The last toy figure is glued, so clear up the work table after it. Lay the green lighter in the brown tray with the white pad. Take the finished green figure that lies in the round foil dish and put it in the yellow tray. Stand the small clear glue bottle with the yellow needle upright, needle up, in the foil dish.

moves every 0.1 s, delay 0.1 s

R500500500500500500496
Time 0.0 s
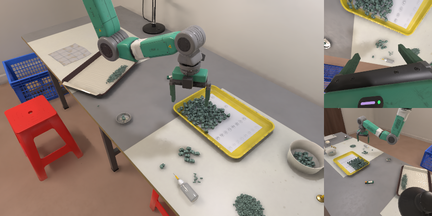C543 R525640409505599490595492470110e454610461

R499502506
R497504515500501500496
R495508529502505500500
R493511541504509499496
R492514548506514499500
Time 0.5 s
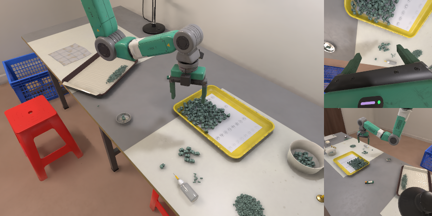C543 R524642417505599491594492466098e451611463

R491515550507517498496
R492515551507518498500
R490515552507518497496
R491514551507518497500
R491514551507519496496
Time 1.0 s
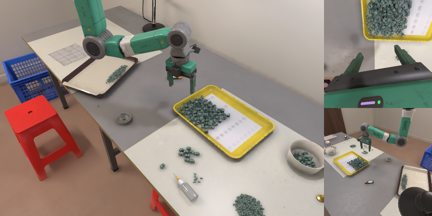C543 R519650442508600499579494439090e437612469

R492514550507518496500
R491515550506518495496
R491515551506518495500
R491514551506518495496e470495511
R492514551506518494500
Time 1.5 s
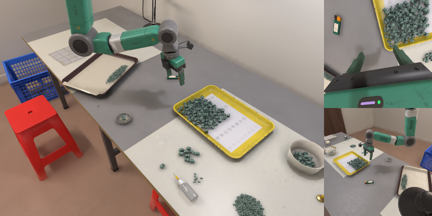C543 R515657468516599506555496417078e421611473

R492514552505519493496
R491515551504519493500
R491514550504518493496
R491515551503518493500
R492516552503518493496e486494511
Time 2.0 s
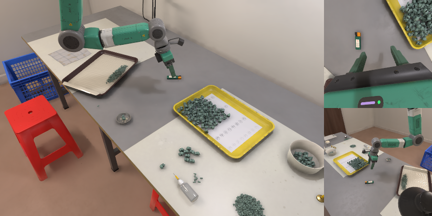C543 R511664493529596506525498403070e409608477

R494518550502516493500
R495520546502513494496
R499520534501509496500
R503519520500505498496
R504514508
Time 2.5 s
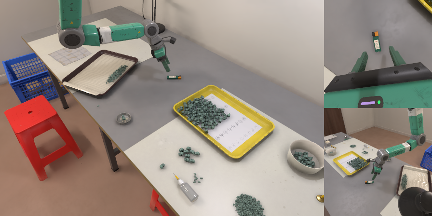C543 R509675516538592500501500400058e408607482

R502507501500500500497
hold
hold
hold
R505509500500500500496
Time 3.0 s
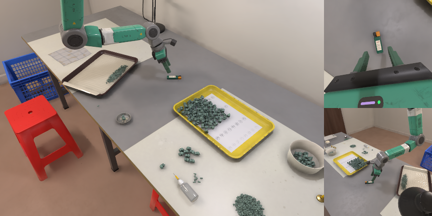C543 R509676516538592500501500400055e408607482

R510519499
R513527499500501500496
R512528499
R509523500500500500496
R507515500
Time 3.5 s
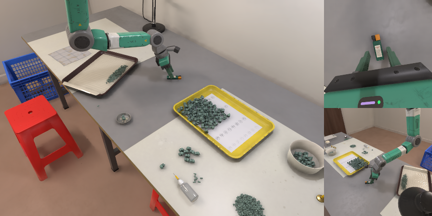C543 R514687516538592500500499400043e415609481

hold
R501502500
hold
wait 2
R500500500500500500496
hold
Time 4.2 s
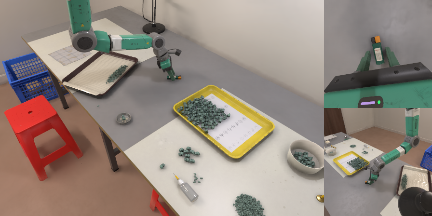C543 R515690516538592500501500400043e418610480

R500500500500500500496
hold
R500500500500500500496
hold
R500500500500500500496
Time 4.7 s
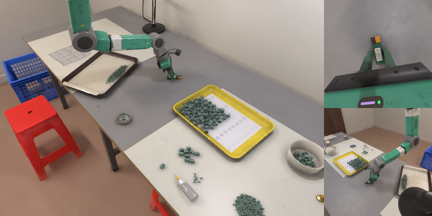C543 R515690516538592500501500400031e418610480

hold
R500500500500500500496
hold
R500500500500500500496
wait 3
R500490500
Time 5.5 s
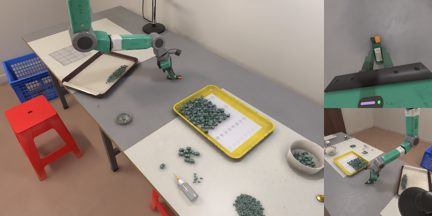C543 R515690516538592500501500400024e418610480

R499478501
R492465502500499500500e481495505
R483459503500497500500
R468463506500492500500
R456472507500487500500
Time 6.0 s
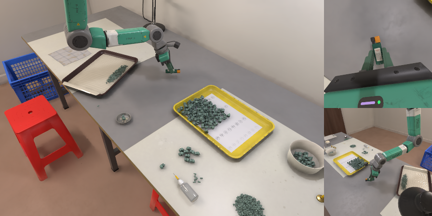C543 R512678517538592501502500400024e411608482

R446485509500485500500
R443493509500484500500
R442498510500483500500
R441499510500483500500
R441500510500483500500
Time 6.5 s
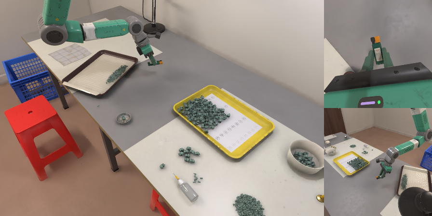C543 R487669521537592511528500404024e389599476

R442500510500483500500e467475476
R441500510500483500500
R441499510500483500500
R442500510500483500500
R442500510500483500500
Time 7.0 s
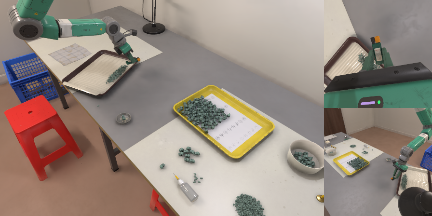C543 R457669526532592521555500416024e373587463

R441500511500483500500
R440500511500483500500e494484471
R441502511500483500500e503492467
R443507509500484500500e513502466
R449519508501486501500e514507478
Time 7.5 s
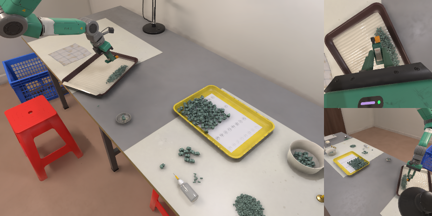C543 R427669531525592529577499436024e369578449

R457530508501488501500e511509493
R472536506500493501500e508511504
R486534502500497500500e508512508
R497526500e507510507
R500517499e505507505
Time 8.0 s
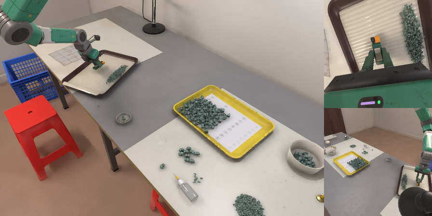C543 R409683534520592533586500450024e374582446

R500508500e502504503
Re501501501
hold
hold
hold
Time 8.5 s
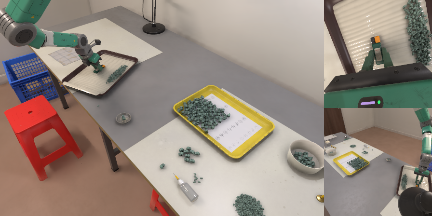C543 R409687534520592533586500450024e375584447

R500500500500500500518
hold
hold
hold
hold
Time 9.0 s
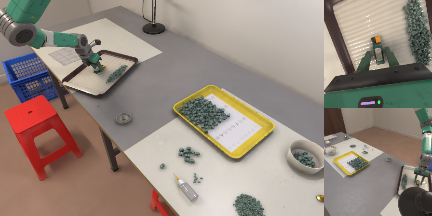C543 R409687534520592533586500450042e375584447

hold
hold
R501490500
R502478499
R509466493500504500500
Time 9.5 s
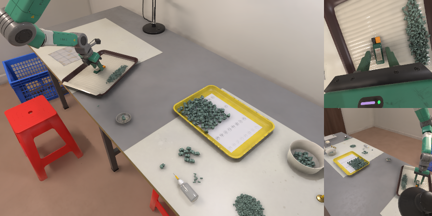C543 R409685534520592534586500450042e375584446

R518462486500510500500e491484486
R531468478499520500500e497489484
R541478471499529500500e502496487
R546489468499534500500e503500494
R546495466500535500497e499500502
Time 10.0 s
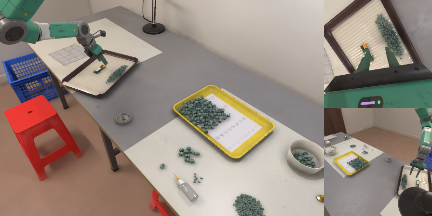C543 R422670525528593526567500426042e373578439

R545499464500534500500
R542501461499535501496
R536501457499535501500
R532501453499535500500
R526501448499534500500
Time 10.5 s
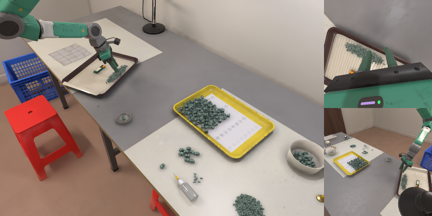C543 R443670505536593506514501401037e369577445

R520501447500534500496
R514501445500535501500
R510501443500535501500
R506500444499534501500
R503501443499534500497
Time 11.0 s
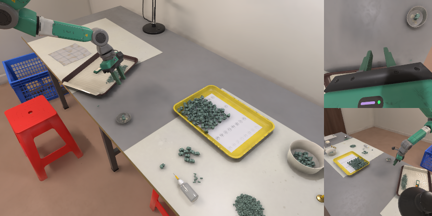C543 R451670478532594485456501410033e363573457

R503501443500535500500
R503503442500534500500
R503504445500529501500e510515515
R502507450500524501500e513517507
R503510462499515500500
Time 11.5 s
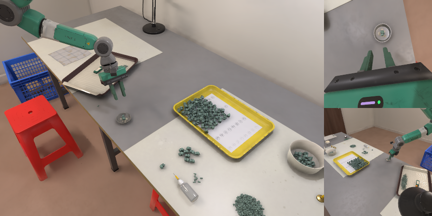C543 R452672450518594472415500447030e364576469

R503511477499507500500
R501508490
hold
hold
hold
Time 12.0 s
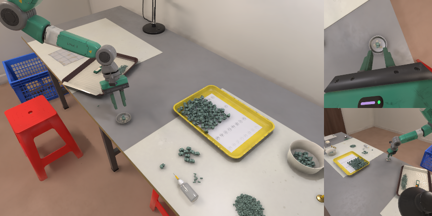C543 R453675442515594469411500455030e368581469

hold
R502506498500500500497
R503514496500500500496
R505522493
R505525492500499500500
R504523492
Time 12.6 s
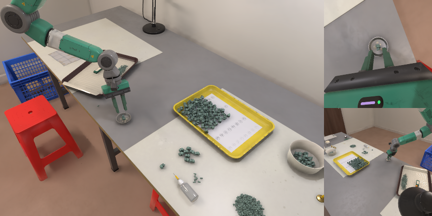C543 R455682440515594469411500455026e370584468

R503518494
R502513496
R502509497
R501505498
hold
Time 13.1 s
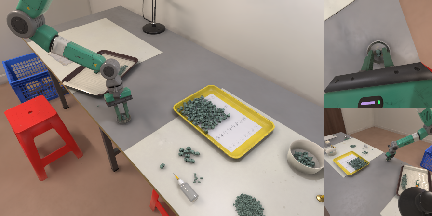C543 R456689437515594469411500455026e374588467

hold
hold
R500500500500500500497
hold
R500500500500500500497
hold
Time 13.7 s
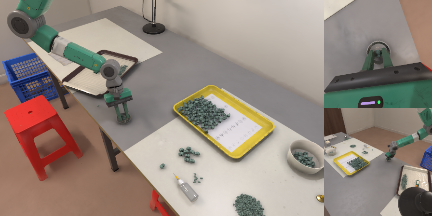C543 R456689437516594469411500455023e375588467

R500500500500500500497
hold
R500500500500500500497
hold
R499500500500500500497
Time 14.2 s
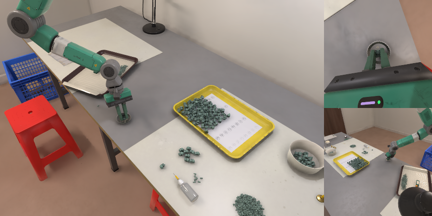C543 R456689437516594469411500455014e375588467

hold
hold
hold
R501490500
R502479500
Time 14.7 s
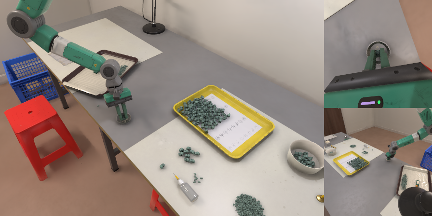C543 R456689437516594469411500455014e374588467

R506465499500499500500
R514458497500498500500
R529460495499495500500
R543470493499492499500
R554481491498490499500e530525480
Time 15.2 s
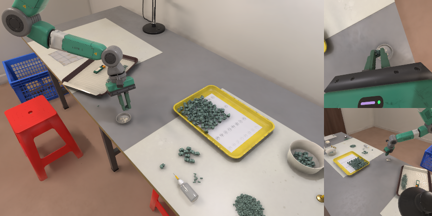C543 R464672436517594469413500450014e372586465

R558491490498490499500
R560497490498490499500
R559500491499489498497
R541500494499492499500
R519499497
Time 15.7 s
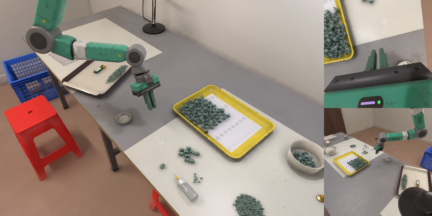C543 R494668431525592471424500435007e394601457

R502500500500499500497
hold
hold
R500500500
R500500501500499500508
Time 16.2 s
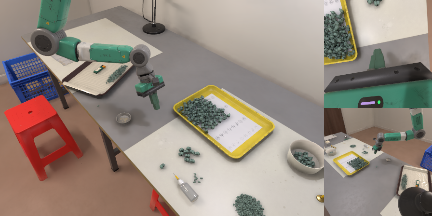C543 R495668431525592471425500434000e395601457

R500501506500495500500
R499503511500489500507
R498504514500481500500
R499504514501474501506
R499504515501469501500
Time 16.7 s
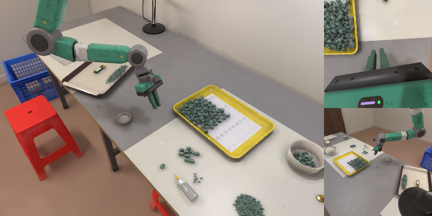C543 R494669435530592476439500421017e392600454

R499504515501468500505
R498504516500467500500
R499504515500467500506
R500504515500467501500
R499504515501467501506e511484457
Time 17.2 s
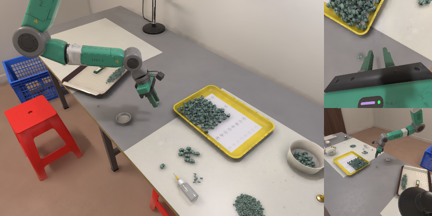C543 R494672444536593498496499400028e390591435

R498504515501467501500e515483456
R498504515500467501505e520483457
R499504516500467501500
R499504515500468500506
R499504515500468500500
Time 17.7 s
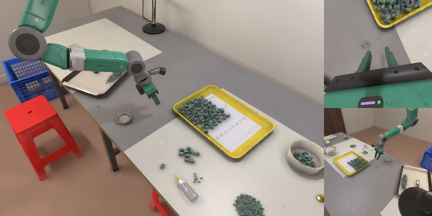C543 R493674451531594516546499411045e398585418

R498504515500468501500
R500504514500469501500e536489474
R499503514500471501500e528496486
R499503514500479500500e519501495
R498503513500486500500e513502498
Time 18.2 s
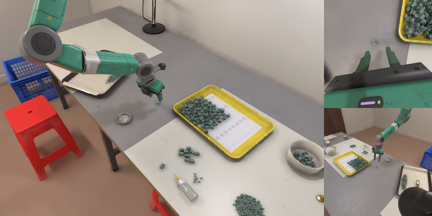C543 R493676458518594529585500447045e414579405

R498503508
R499501504
hold
hold
hold
R501505501500497500496
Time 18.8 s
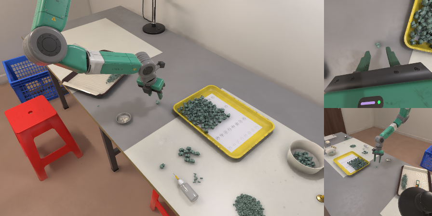C543 R492676461516594530589500454045e417580404

R502512503500494500500
R504519506500491500496
R504523508500489500500
R504523508500492500500
R503520507
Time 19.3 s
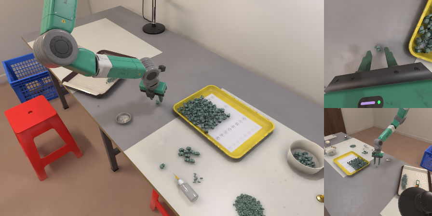C543 R493684463512594532594500466037e424582405

R501516506
R501511504
R501506502
hold
hold
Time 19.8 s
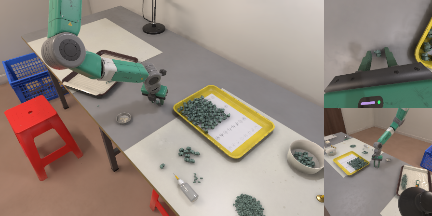C543 R494691466512594532594500467037e427586408

hold
R500500500500500500497
hold
R500500500500500500497
hold
R500500500500500500497
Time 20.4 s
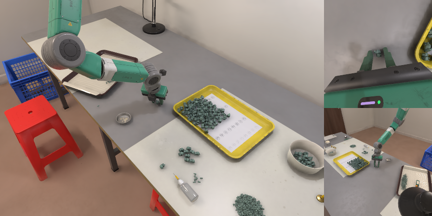C543 R494691466512594532594500467031e427586408

hold
R500500500500500500497
hold
R500500500500500500497
hold
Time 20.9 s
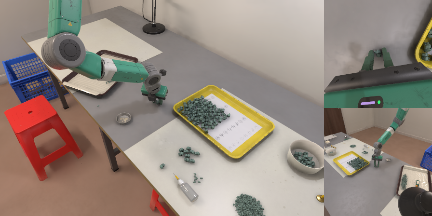C543 R494691466512594532594500467022e427586408

R500500500500500500497
hold
R500500500500500500497
hold
R500500500500500500497
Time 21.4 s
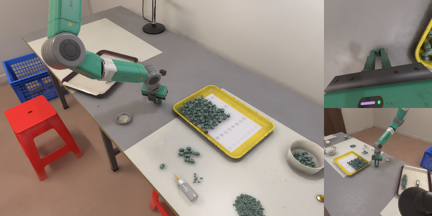C543 R494691465512594532594500467016e427586408

hold
hold
hold
R500490500
R501479499
R505466496500502500500
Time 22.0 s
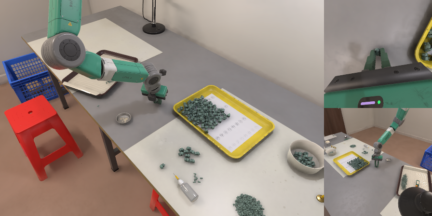C543 R494688466512594532594500467016e426585406

R511459493501506500500
R523460486502514500500
R535468479502522500500
R544480473502528499500
R548490471502530498500
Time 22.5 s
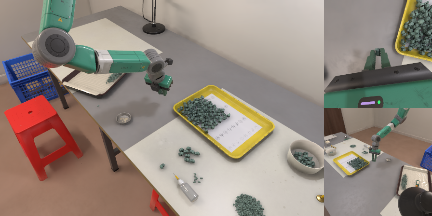C543 R503672460517593531587500451016e423582404

R550497469502530498500
R551499468502530498500
R551499468501530497500e516522522
R551500468500531497500
R551500468500530497500
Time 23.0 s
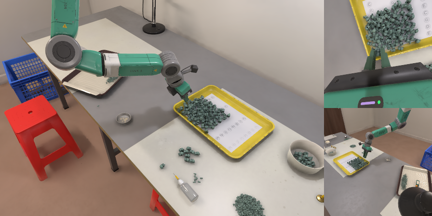C543 R527669445534592521552501414016e426592414

R551500469500530497500
R550500468500530497500
R550501469499531497500e538512523
R548505470499530497500e543505517
R547512471499529497500e547499511
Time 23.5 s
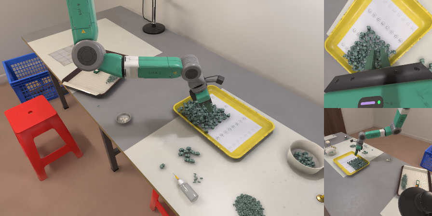C543 R553669429543590502502501400016e442601427

R540525476499525497500
R531534481498520497500
R517537490498512498500
R507532496499505499500
R501524499
